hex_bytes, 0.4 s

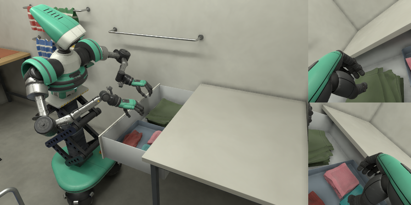R -139 738 1157, 25 95 17, 96 -27 11, 60, tips 15 10 125, 21 84 126, 4 84 125, -12 85 121, -28 86 109. L -72 744 1392, 44 90 -6, -89 44 11, 15, tips 15 -32 125, 21 -62 125, 4 -63 125, -12 -62 122, -27 -65 109. Base. Camera 976, -2 50 87, 100 4 0

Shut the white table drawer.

8008008008008008005FE8008008008008008008008008008008008008008008008469517A1A428DB942F4E8037E48088008427FB80084680780084B801800830800800800800
